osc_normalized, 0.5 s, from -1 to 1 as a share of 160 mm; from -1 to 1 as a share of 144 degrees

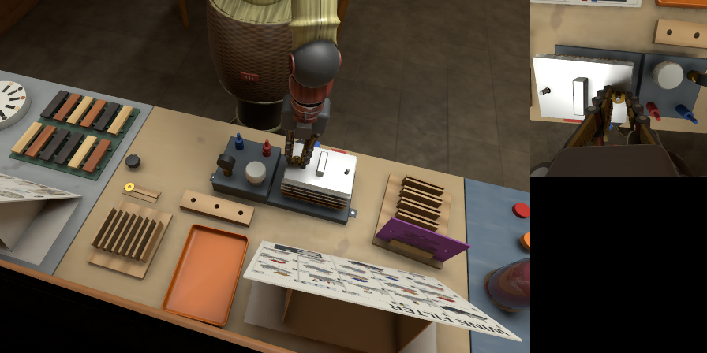R 546 213 142, 1 0 -100, 9 -100 0, 22. Base. Camera 983 227 785, -49 -10 -87, -23 97 2

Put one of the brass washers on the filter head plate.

[0.000, -0.002, -0.003, 0.000, 0.000, 0.000, 0.42, 0.000, 0.000, 0.000]
